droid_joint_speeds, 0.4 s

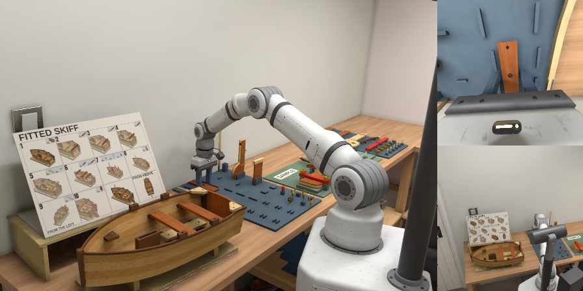R joints 33 64 60 0 56 -15, 650 -387 21, 0 0 -100, 31 95 0, 45. Torso joints 528. Camera 46 1097 698, 33 -89 -30, -93 -36 4

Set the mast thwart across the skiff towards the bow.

[0.00, 0.00, 0.00, 0.00, 0.00, 0.00, 0.95, 0.000]
